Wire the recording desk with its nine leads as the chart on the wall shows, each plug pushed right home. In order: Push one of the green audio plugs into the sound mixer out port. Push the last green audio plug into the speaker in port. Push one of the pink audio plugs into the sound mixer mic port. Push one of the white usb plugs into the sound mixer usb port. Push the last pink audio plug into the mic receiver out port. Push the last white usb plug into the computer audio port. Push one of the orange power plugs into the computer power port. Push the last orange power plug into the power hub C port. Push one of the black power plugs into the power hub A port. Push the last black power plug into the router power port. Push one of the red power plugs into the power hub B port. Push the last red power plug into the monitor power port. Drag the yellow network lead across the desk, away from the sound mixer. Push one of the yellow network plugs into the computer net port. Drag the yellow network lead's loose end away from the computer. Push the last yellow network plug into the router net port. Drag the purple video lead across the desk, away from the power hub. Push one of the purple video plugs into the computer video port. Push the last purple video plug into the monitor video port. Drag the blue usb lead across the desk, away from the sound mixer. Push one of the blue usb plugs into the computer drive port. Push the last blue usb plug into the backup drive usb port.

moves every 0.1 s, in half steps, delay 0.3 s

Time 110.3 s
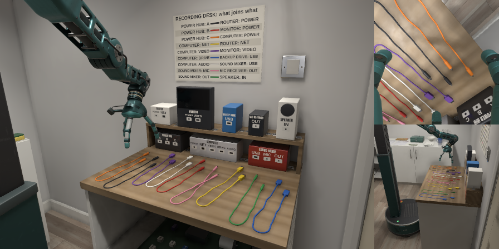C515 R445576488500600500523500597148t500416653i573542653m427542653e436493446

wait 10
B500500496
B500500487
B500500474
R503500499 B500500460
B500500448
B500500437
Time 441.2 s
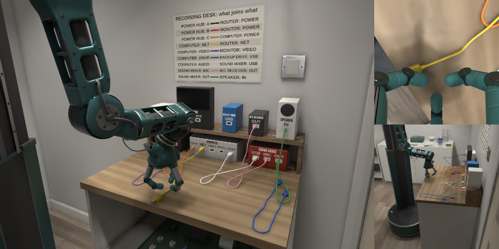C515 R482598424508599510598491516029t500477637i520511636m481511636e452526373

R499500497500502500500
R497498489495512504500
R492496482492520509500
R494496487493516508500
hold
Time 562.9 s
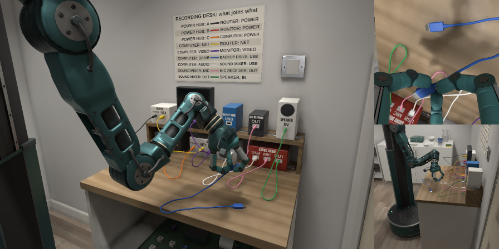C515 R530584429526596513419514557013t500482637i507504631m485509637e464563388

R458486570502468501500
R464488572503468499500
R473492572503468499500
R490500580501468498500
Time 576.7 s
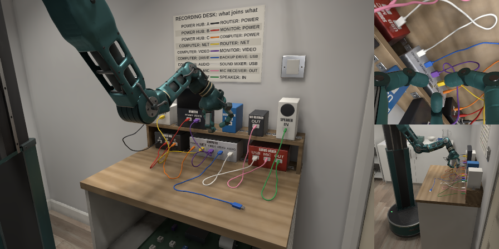C515 R525563475515596523401516499027t500478637i519511637m481511637e467527405

hold
hold
hold
R500502484499512502500t500498500i502501500m499501500
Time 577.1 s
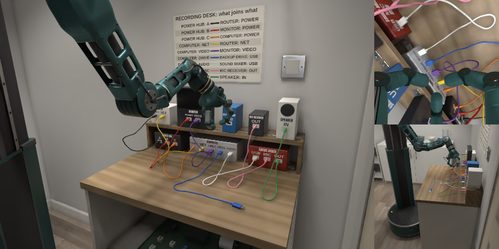C515 R525561474515596523401516499027t500478637i519511637m481511637e467523405

R502508469500526504500
R501514459499534506500
R502514462499534506500
R502514462499534506500
R502514462499534506500
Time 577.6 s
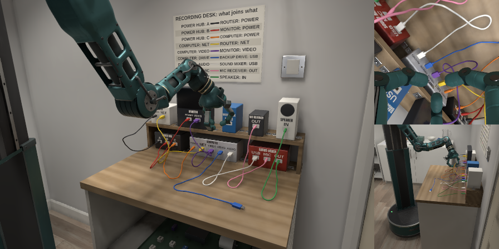C515 R526562471516596521402514510030t500477637i520512637m480512637e467524404

R503514460498534508500
R502514462498532508500
R502514462499532506500
R500514461499534506500
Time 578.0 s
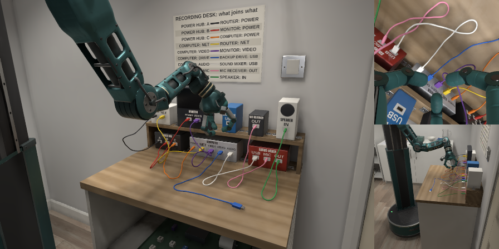C515 R526565462516597517406510534031t500476637i521512637m480512637e467524403

R501514459499534506500
R502512462499534506500
R502514462498532508500
R504512463498532508500
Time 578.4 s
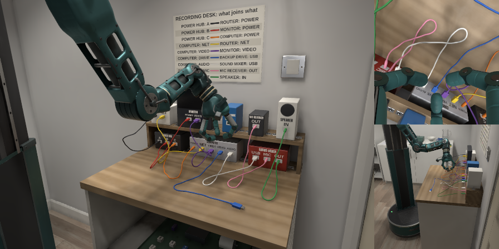C515 R526568454515598513416506555031t500476637i521512637m480512637e468525402

R505514461499534506500
R502514462499534506500
R502516462499532506500
R504516463499532506500
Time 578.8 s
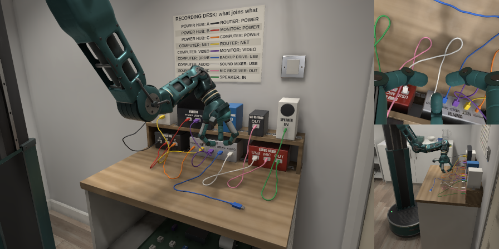C515 R527571446513599509431503573031t500476637i521512637m480512637e470525401

R505518461498534508500
R507520460499534506500
R509524457501532503500
R510532452504532500500
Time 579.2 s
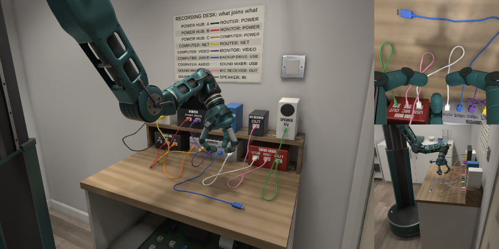C515 R527574439511599506447501585031t500476637i521512637m480512637e471525399

R511534451503534502500
R514536450500534504500
R517538452497532510500
R518538455495532513500
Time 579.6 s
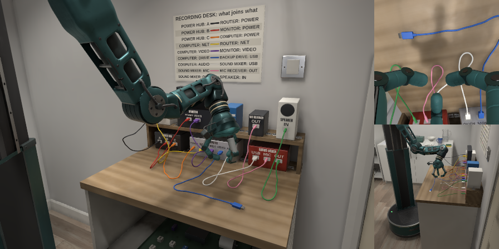C515 R529580429509599505472498596031t500476637i521512637m480512637e474526395

R518538455496534511500
R516534458498532508500
R510522471500520504500
hold
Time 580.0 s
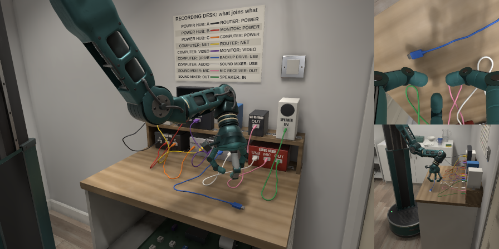C515 R532587420504600502492499600031t500476637i521512637m480512637e478524394

hold
hold
hold
R493526491500504500500
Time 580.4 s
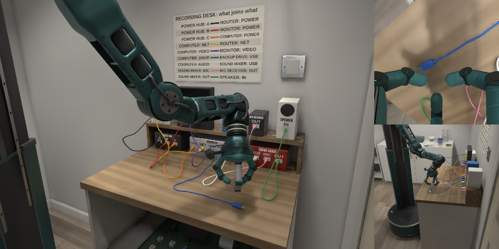C515 R534592414500600500507500600031t500476637i521512637m480512637e483522393

R490550482497508501500
R488560481497508501500
R494550490500506500500
R498538496
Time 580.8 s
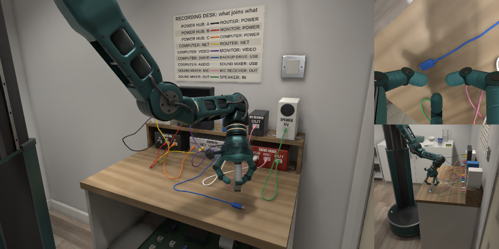C515 R533593414500600500508500600031t500476637i521512637m480512637e483522393

R500526500
R499518502
R500512500
R500506500
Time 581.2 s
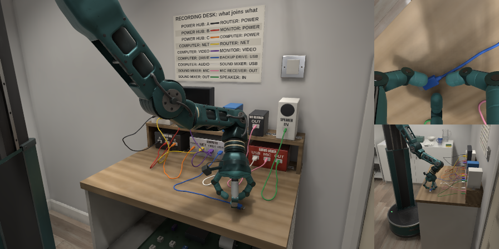C515 R532604411500600499513501599031t500476637i521512637m480512637e485520394

hold
hold
Rt500504500i498499500m503498500
Rt500506500i496498500m505497500
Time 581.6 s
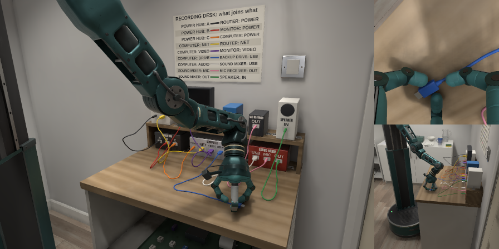C515 R532606412500600500513501599031t500476637i521512636m480512637e486519395

hold
Rt500504500i496498501m505497500
Rt500501500i496498501m505497500
Rt500498500i495497500m500500499
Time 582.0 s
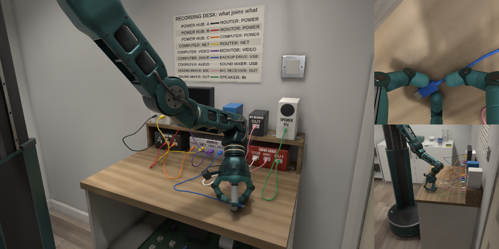C515 R532606412500600500513501599026t500480637i519511636m482510637e486519395

R501504498t500502498i497498498m504498497
Rt500505497i494497496m507496495
Rt500508496i492496494m510494494
hold
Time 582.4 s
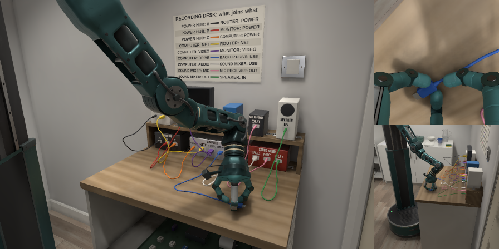C515 R532606412500600500512500599020t500481637i516509637m485509637e486519395

R498502499499500497500
R498502499491500488500i499499499m510494493
R497504501481500477500t500508495
R497506501476500470500
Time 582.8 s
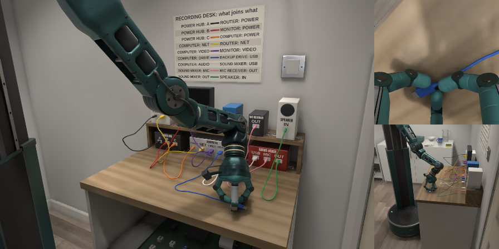C515 R532607412500600499513501599014t500481637i509505632m485508637e486519395

R499504502478500471500
R500500500486500480500
R501498498493500491500
R501490498
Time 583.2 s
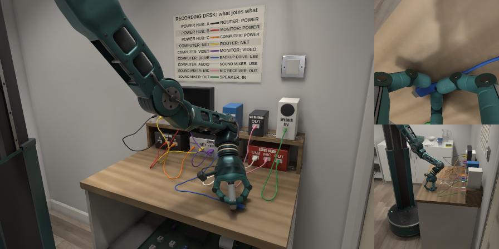C515 R532607411516598487513511599013t500481637i508504630m485508637e481521398

R503476499
R503460499
R500454500
R498468499
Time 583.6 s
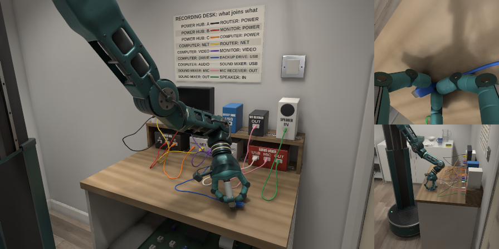C515 R532605411521596483514514598013t500481637i508505631m485508637e479522398

hold
hold
hold
R500500500
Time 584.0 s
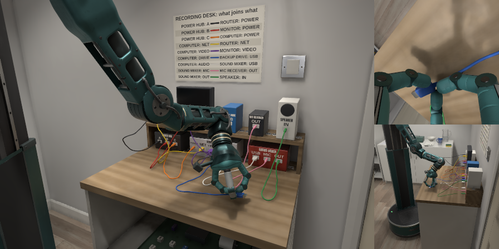C515 R532598411521596483514514598013t500481637i508505631m485508637e477524395

hold
R495492504500492500500
R491478515499480502500
R486468524498470503500
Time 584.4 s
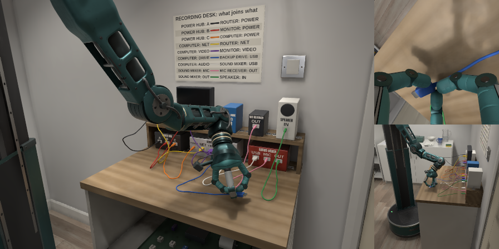C515 R532598411521596483514514598013t500481637i508505631m485508637e477524395

R481464528498466503500
R480466525500466504500
R482466526500468504500
R485466529499468502500
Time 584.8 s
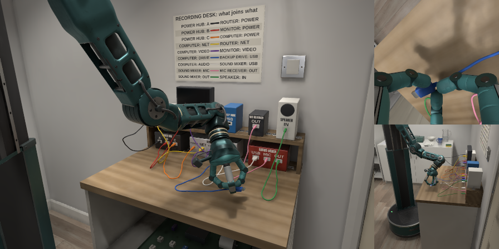C515 R531594414522596485502515599013t500481637i508505631m485508637e473526394

R487468530499466502500
R490470532500466504500
R490470532500466504500
R491470534498466503500
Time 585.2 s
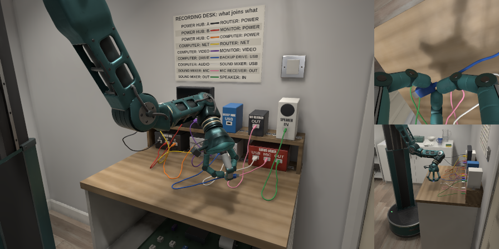C515 R527587420523597490479515596013t500481637i508505631m485508637e468529392

R493472535498466503500
R495474539500468504500
R495474539500468504500
R495474539500466504500
